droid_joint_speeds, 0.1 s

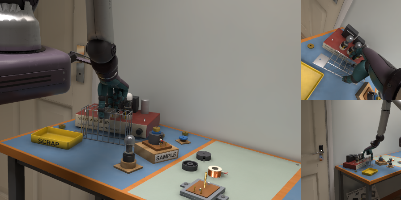R joints -15 55 1 113 -10 -25 3, 502 165 92, -1 2 -100, 92 39 0, 71, tips 15 3 124, 24 89 126, 7 88 125, -10 40 60, -22 41 54. Torso joints 878. Camera -397 -735 473, 75 61 -26, 64 -76 7

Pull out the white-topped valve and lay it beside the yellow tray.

[0.00, 0.00, 0.00, 0.00, 0.00, 0.00, 0.00, 0.28, 0.000, 0.000, 0.000, 0.000, 0.000, 0.000, 0.000, 0.000, 0.000, 0.000, 0.000, 0.000, 0.000, 0.005, 0.013, 0.000]
